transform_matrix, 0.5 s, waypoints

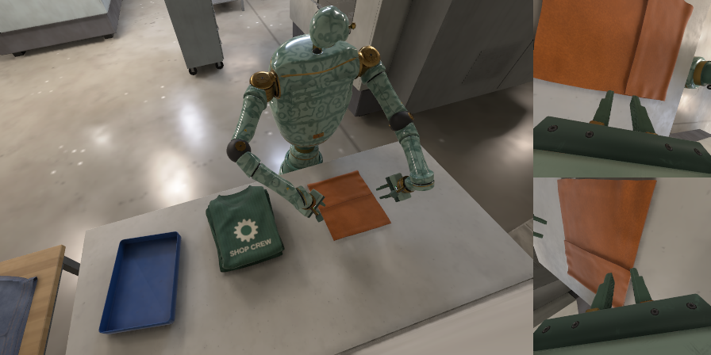R 483 -140 874, -10 55 -83, 35 -76 -54, 29. L 507 153 871, -42 -29 -86, -90 0 43, 29. Base. Camera 971 -475 1853, -60 13 -79, 31 95 -7
right matrix: 0.930 0.353 -0.097 0.483 0.347 -0.763 0.546 -0.140 0.118 -0.542 -0.832 0.874; gripper: 0.029
left matrix: 0.128 -0.901 -0.415 0.507 -0.958 -0.005 -0.286 0.153 0.256 0.434 -0.864 0.871; gripper: 0.029
base: 0.000 0.000 0.000

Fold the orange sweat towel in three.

right matrix: 0.717 0.684 -0.136 0.518 0.678 -0.638 0.365 -0.128 0.163 -0.353 -0.921 0.876; gripper: 0.032
left matrix: 0.064 -0.955 -0.291 0.538 -0.982 -0.008 -0.188 0.144 0.177 0.297 -0.938 0.873; gripper: 0.032
